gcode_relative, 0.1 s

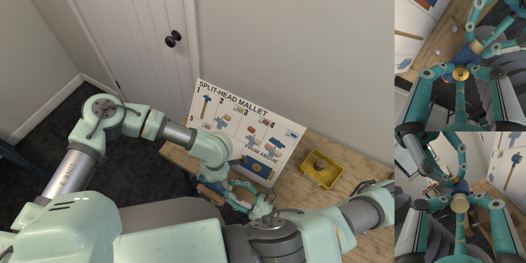R 261 -220 112, 66 75 -2, 37 -34 -86, 32, tips 0 -25 146, 21 12 146, -20 12 146. L 304 -173 154, 0 0 -100, -87 -50 0, 26, tips 0 22 146, 18 -10 146, -18 -10 147. Base. Camera 41 -122 964, 49 -2 -87, -16 -99 -6

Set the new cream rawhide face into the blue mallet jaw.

T1 G91 G1 X0.0 Y0.0 Z0.0 A0.0 B0.0 C0.0 S16.9
T1 M100 (thumb) 0.0 -3.0 1.2
T1 M100 (index) 4.1 3.0 3.0
T1 M100 (middle) -4.9 2.6 3.8
T2 G91 G1 X0.6 Y0.8 Z0.2 A0.1 B0.0 C-6.5 S10.3
T2 M100 (thumb) 0.0 -1.1 -1.0
T2 M100 (index) -3.0 2.0 -2.0
T2 M100 (middle) 2.5 0.6 -1.6
